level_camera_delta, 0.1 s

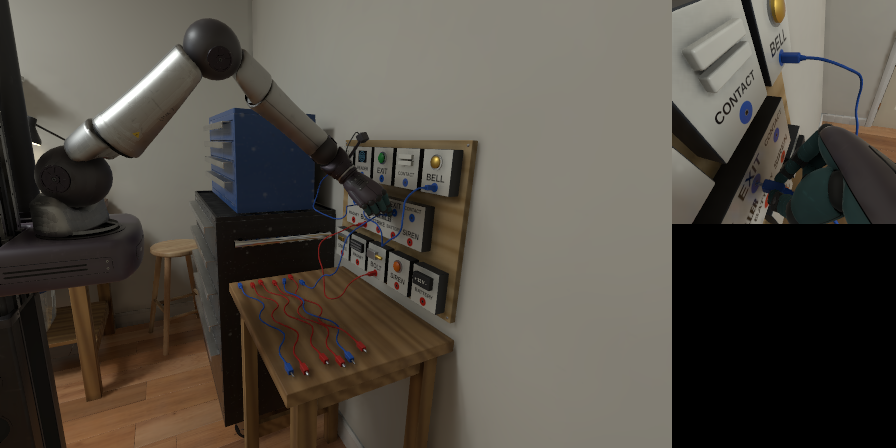R 142 167 886, 53 74 42, 48 14 -86, 1, tips 15 35 124, 16 56 126, 7 45 62, -10 43 56, -22 42 51. Base. Camera 456, 1 23 97, 100 -4 0

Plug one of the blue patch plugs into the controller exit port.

R502500503500500500499t503525490i505475488m500500500r500500500l500500500 B500500500
